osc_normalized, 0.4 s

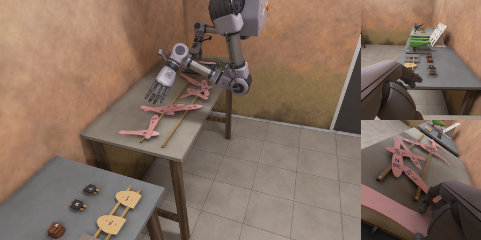R 386 -356 869, -6 -1 -100, 12 99 -1, 19, tips 15 23 108, 23 69 110, 5 44 69, -12 41 61, -27 39 55. L 328 399 1053, 58 21 -79, 27 -96 -5, 96, tips 15 12 123, 26 -105 124, 5 -106 125, -16 -106 122, -40 -102 103. Base. Camera -247 1274 1628, 37 -72 -58, -92 -39 -9

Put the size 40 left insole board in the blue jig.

[-0.108, 0.002, -0.023, 0.016, 0.013, -0.040, 0.91, 0.000, 0.000, 0.000, 0.000, 0.000, 0.000, 0.000, 0.000, 0.000, 0.000, 0.000, 0.000, 0.000, 0.000, 0.000, 0.000, 0.000, 0.000, 0.000, 0.000, 0.000, -1.00, 0.000, 0.000, 0.000, 0.000, 0.000, 0.000, 0.000, 0.000, 0.000, 0.000, 0.000, 0.000, 0.000, 0.000, 0.000, 0.000, 0.000, 0.000]
